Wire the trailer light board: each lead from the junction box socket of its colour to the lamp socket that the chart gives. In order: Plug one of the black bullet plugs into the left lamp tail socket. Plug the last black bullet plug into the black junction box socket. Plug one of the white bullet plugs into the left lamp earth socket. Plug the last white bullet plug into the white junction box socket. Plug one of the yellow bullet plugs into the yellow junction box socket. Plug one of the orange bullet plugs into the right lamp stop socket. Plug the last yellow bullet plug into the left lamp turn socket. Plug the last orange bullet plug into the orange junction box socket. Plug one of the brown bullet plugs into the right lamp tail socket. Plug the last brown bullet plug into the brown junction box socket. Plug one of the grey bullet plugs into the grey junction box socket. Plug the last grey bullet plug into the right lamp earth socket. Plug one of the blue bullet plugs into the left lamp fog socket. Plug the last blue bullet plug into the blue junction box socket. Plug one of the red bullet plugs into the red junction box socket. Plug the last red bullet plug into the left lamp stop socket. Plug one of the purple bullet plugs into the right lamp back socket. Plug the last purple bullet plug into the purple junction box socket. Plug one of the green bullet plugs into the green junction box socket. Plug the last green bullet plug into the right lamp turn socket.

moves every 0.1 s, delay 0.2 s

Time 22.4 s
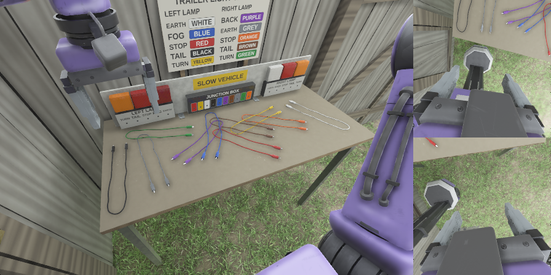C546 R642571341500600500591500540094e567515302 L463552318500600500592500540094e428509242 E476546

hold
B500500498
B500500491
B500500481
B500500470
R502500499 B500500462
B500500453
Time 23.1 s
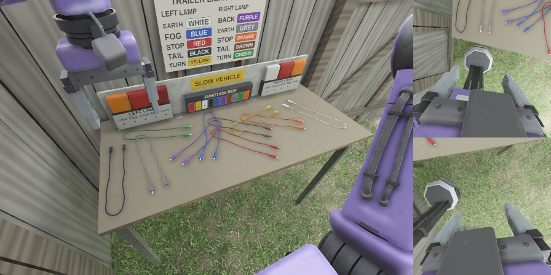C546 R642570341500600500591500540094e567515302 L463552318500600500592500540094e429509242 E476546

R502500498 L501500500 B500500445
L501500500 B500500438
B500500432
B500500426
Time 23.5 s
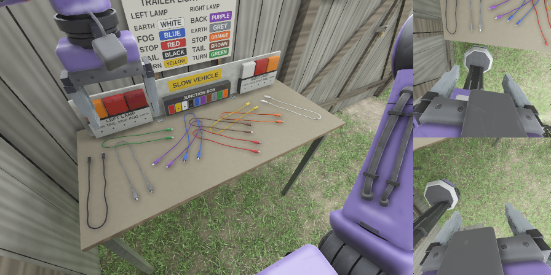C546 R642571340500600500591500541094e567515302 L463552318500600500592500540094e429509242 E476546

B500500421
R501500499 B500500417
B500500414
B500500413
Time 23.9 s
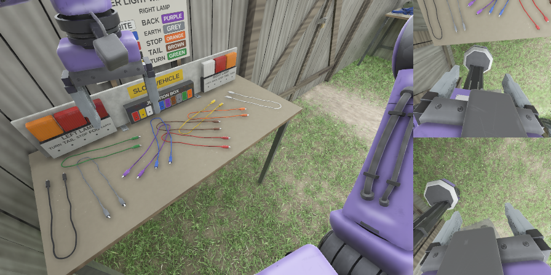C546 R642571340500600500591500540094e567515302 L463552318500600500592500540094e429509242 E476546

B500500413
B500500414
B500500415
B500500418
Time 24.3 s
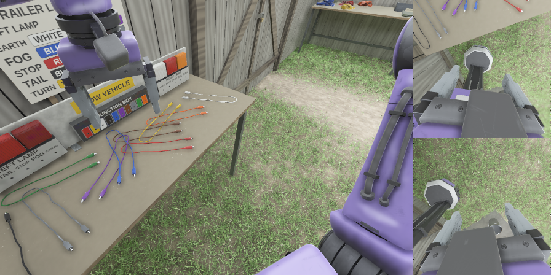C546 R643571340500600500591500540094e567515302 L463552318500600500592500540094e429509243 E476546

B500500422
B500500428
B500500434
B500500441
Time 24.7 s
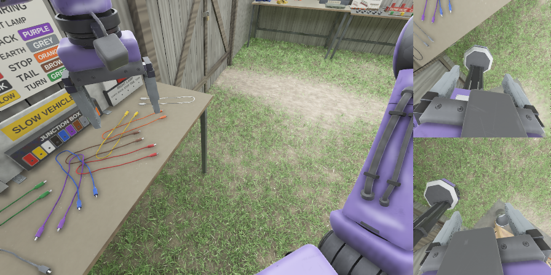C546 R643571340500600500591500540094e567515302 L463552318500600500592500540094e429509243 E476546

R498499500 B500500448
B500500457
B500500465
R498500501 B500500475
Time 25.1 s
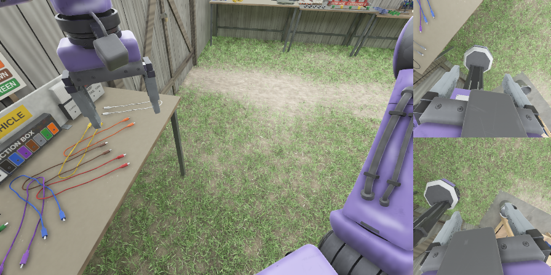C546 R642571340500600500591500540094e567515302 L463552318500600500592500540094e428509243 E476546

B500500484
R498500502 L498500499
B505500499
B514500501
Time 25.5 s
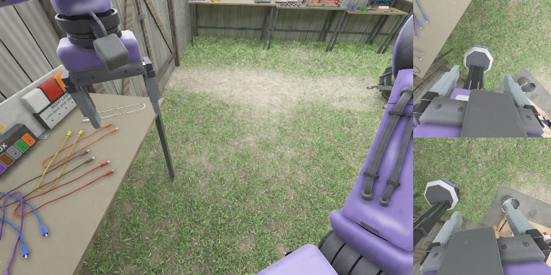C546 R642571340500600500591500541094e567515302 L463552318500600500592500540094e428509243 E476546

B525500501
B534500500
B543500500
B551500500
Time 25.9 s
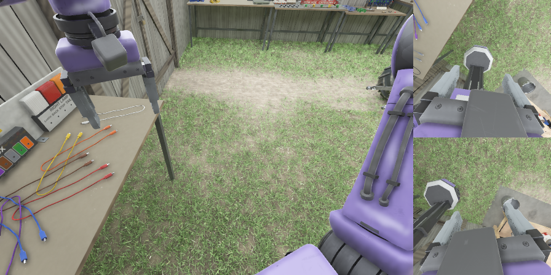C546 R642571341500600500591500541094e567515304 L463552318500600501592500540094e428509244 E476546

B558500500
L499500501 B563500500
B568500500
R499500501 B571500500
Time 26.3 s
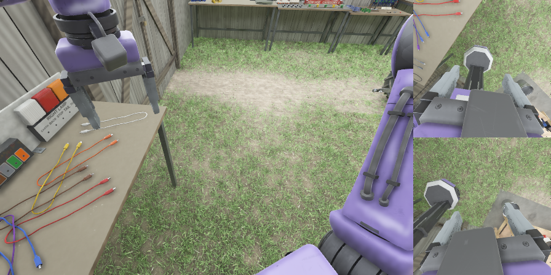C546 R642571341500600500591500541094e567515303 L463552318500600500592500540094e428509243 E476546

B573500500
B574500500
B573500500
B571500500
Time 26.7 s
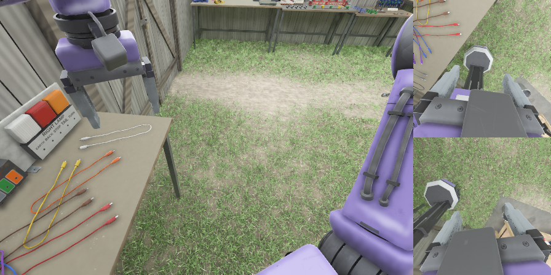C546 R642571341500600500591500541094e567515302 L463552318500600500592500540094e428509242 E476546

B567500500
B563500500
B557500500
B549500500
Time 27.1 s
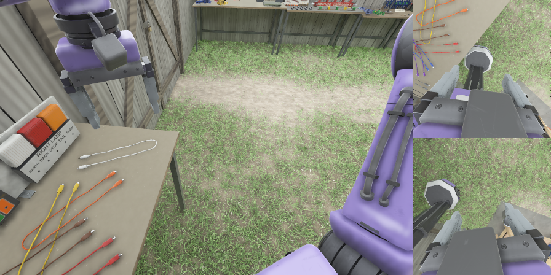C546 R642571340500600500591500540094e567515302 L463552318500600500592500540094e429509242 E476546

B541500500
B532500500
B523500500
B513500500
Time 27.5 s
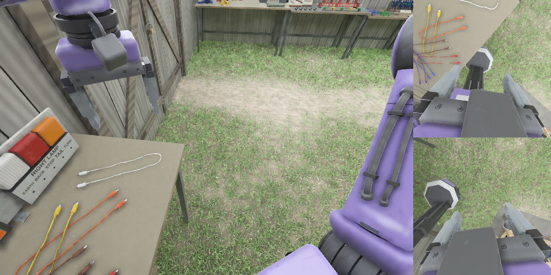C546 R642571340500600500591500540094e567515301 L463552318500600500592500540094e429509242 E476546

B505500502
B500500508
B499500517
B500500528
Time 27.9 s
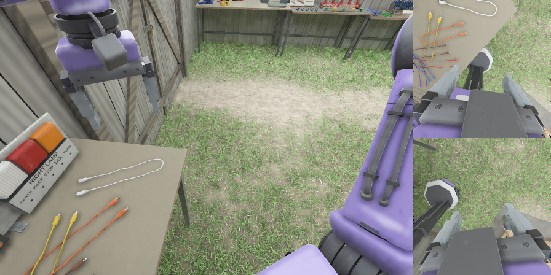C546 R642571340500600500591500540094e567515302 L463552318500600500592500540094e429509242 E476546

R498499502 B500500538
R497500503 L497501502 B500500548
B500500556
R499499500 L498499498 B500500563
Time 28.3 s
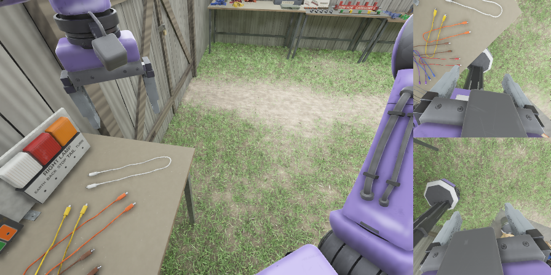C546 R642571341500600500591500540094e567515302 L463552318500600500592500540094e428509243 E476546

B500500569
R499499500 B500500575
B500500580
R498500501 B500500584
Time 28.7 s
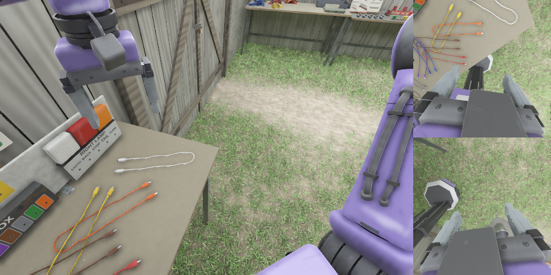C546 R642571341500600500591500541094e567515302 L463552318500600500592500540094e428509242 E476546

B500500586
B500500587
B500500586
L500500499 B500500585
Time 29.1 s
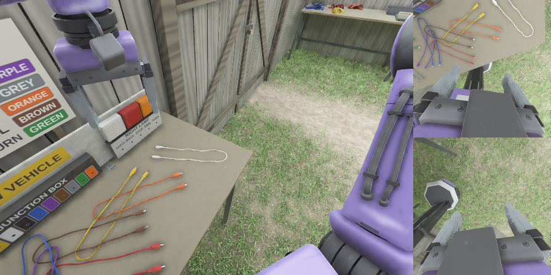C546 R641571341500600500591500541094e567515302 L463552318500600500592500540094e428509242 E476546

B500500582
B500500578
B500500572
B500500566
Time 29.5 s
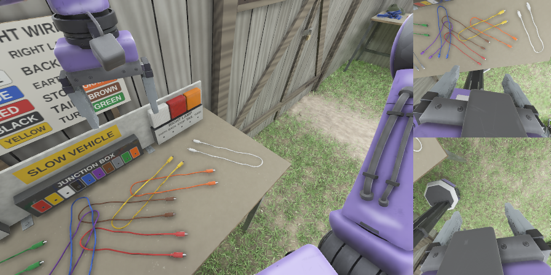C546 R641571341500600500591500541094e567515302 L463552318500600500592500540094e428509242 E476546

R501500499 B500500560
B500500552
R501500499 L501500500 B500500543
R501500498 B500500533
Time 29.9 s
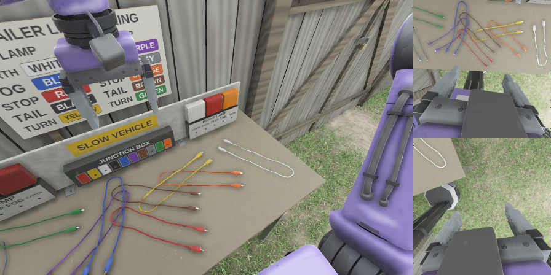C546 R641571341500600500591500541094e567515302 L463552318500600500592500540094e428509242 E476546

B500500523
B500500513
R502500498 L502500500
hold
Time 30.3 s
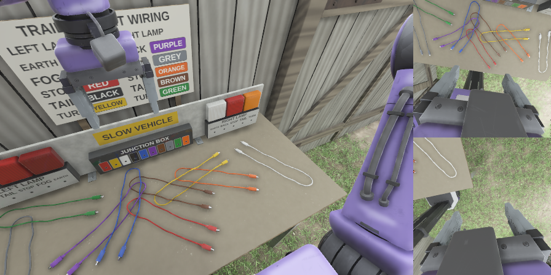C546 R642571341500600500591500540094e567515302 L463552318500600500592500540094e429509242 E476546

hold
hold
hold
hold
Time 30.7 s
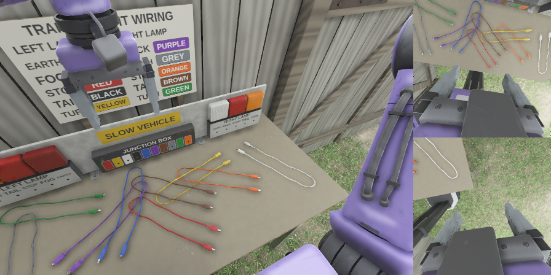C546 R642571340500600500591500540094e567515302 L463552318500600500592500540094e428509242 E476546

E507500
E529501
E559501
E584501
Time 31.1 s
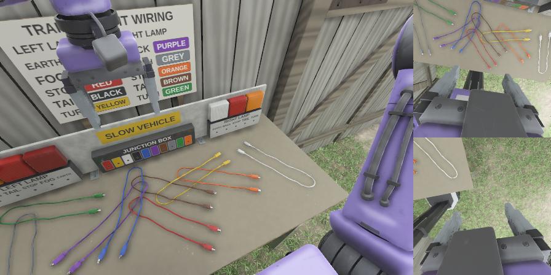C546 R642571340500600500592500540094e567515302 L464552318500600500592500540094e429509243 E476546

E589501
E570501
hold
hold
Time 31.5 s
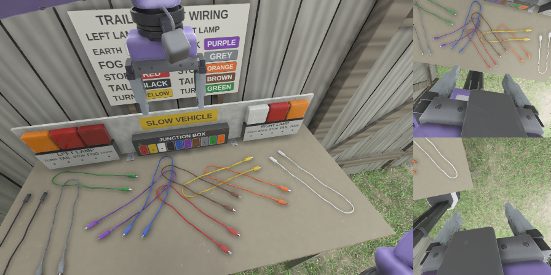C546 R666571297500600500599500514094e584515281 L488552325500600500599500513094e434509262 E492546

hold
hold
hold
hold
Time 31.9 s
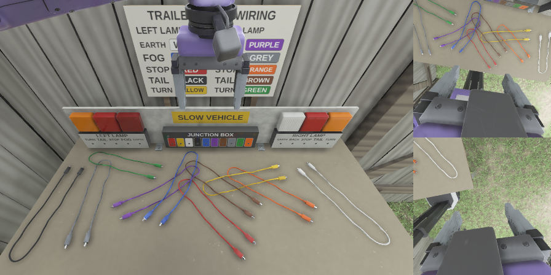C546 R674571273500600500600500499094e590515268 L502552326500600500600500499094e439509271 E500546

R498500501 L498501500
R490502505501498500500 L487504498501502500500
R479504512503495500497 L471509497503505500497
R460508522506491500500 L449516495505508500500e441503491
R444510531509488500497 L430522493507511499500e418513493
R432512537510485501500 L418526492508513499500e402529496
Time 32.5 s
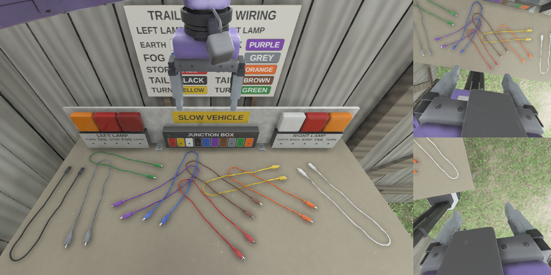C546 R671572274500600501600500501091e587514269 L499553325500600501600500497091e435508270 E500546

R428513539511484502500 L414528492509514498496e401540491
R428514539511484502500 L415529492509514498500e404554488
R430515539511484503496 L417528492509513498500e412562480
R430515539510484504500 L417528491509513499500e420570473
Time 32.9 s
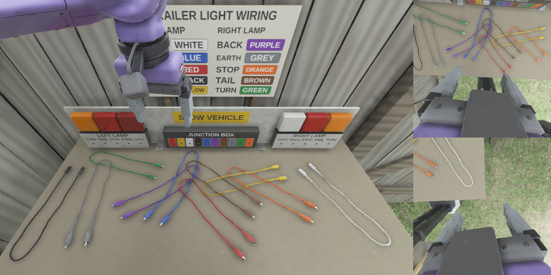C546 R653575285499599511599500516088e571509270 L475561323502600509599499484087e408515268 E500546

R429514539510484504500 L416528491509513499497e430580469
R428514539510484505500 L415528491508513498500e440588463
R429513538510484505496 L415528492508513498500
R436512535509485505500e474498480 L415529492508513497500
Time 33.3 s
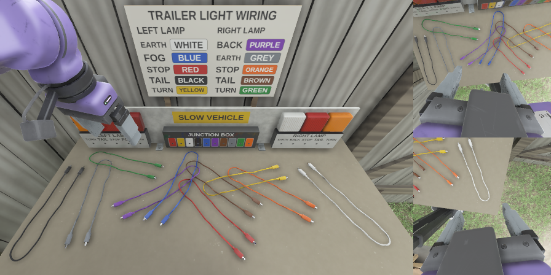C546 R630580298493597521594500533084e554508267 L448570321507598519595499469084e380536260 E500546

R446511530508487505500e485494476 L417528491508513498496
R460508522506491504500e493494479 L424526491507513498500
R473505515504494503500 L432523492506511498500e499562462
R485502508 L448518494504509498500
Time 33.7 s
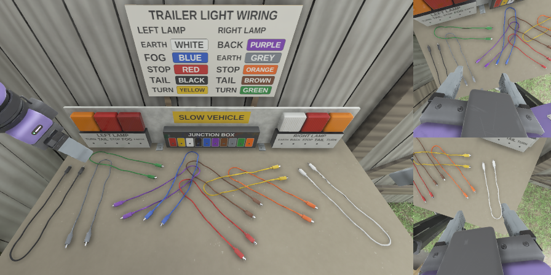C546 R609584309484594529587500549080e544507262 L421579318515595527589499455080e367566246 E500546

R494501505502498501500 L463513496
L479507498501503500500
hold
hold
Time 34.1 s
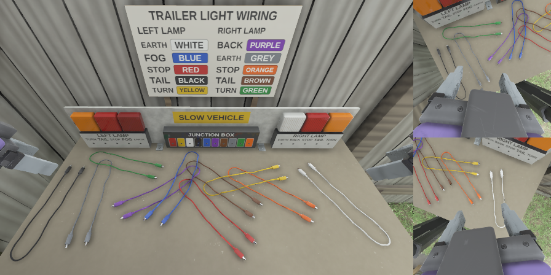C546 R602586313481593531585500553080e543506258 L402585316521593531584499445080e367584235 E500546

hold
hold
L493509506500498500494
L486519513501495499481
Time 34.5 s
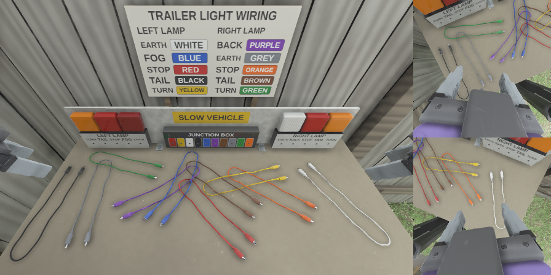C546 R602586313480593532584500554080e543506258 L400586316521593531583500445080e367585235 E500546

L475535524502491499500
L466546533503487498488
L460554538504485498500
L457558540504485498487
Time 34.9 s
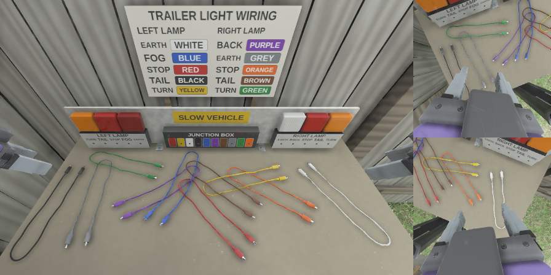C546 R602586313480593532584500554080e543506258 L396591319520592533586500448061e367587234 E500546

L456559541505485499500
L456559541505485499494
L456559541505484500500e498494506
L457559540505484500500
